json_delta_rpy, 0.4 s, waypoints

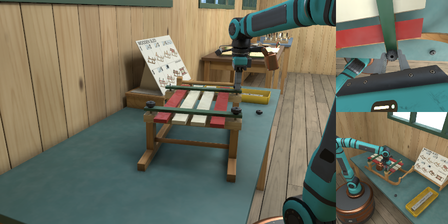R 330 -378 196, 0 0 -100, 15 -99 0, 30. Camera 275 813 482, 27 -91 -33, -96 -28 0

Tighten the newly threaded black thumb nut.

{"arm": {"position": {"x": 0.1, "y": 0.4, "z": -0.7}, "rotation": {"roll": 0.3, "pitch": 0.2, "yaw": -44.9}, "grip": 0.00}}
